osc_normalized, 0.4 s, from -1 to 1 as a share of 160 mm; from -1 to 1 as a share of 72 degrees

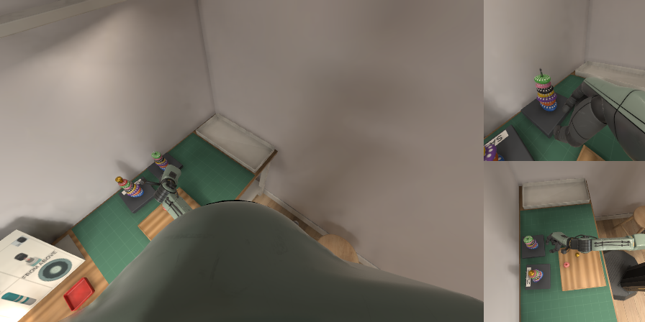R 595 358 122, 27 54 -80, 89 -45 0, 19, tips 20 30 148, 20 84 149, 8 52 88, -13 48 78. Base. Camera 99 -9 980, 53 -7 -84, -13 -99 0

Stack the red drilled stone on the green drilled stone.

[-0.575, -0.035, -0.193, -0.011, 0.005, 0.022, 0.56, -0.006, 0.006, 0.003, -0.002, -0.002, 0.003, 0.001, 0.005, 0.000, 0.000, 0.000, 0.000, 0.000, 0.000, 0.000]
